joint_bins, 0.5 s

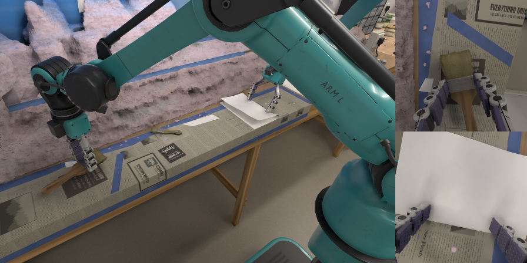R joints 6 53 150 25 93 -96, 573 -130 12, 0 42 -91, 100 0 0, 101. L joints 36 57 125 0 90 -107, 568 574 62, 0 0 -100, -95 -33 0, 44. Torso joints 276. Camera 16 598 558, 62 -46 -63, -57 -82 4

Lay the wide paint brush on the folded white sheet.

128 128 128 128 128 128 218 118 113 132 128 128 156 76 128
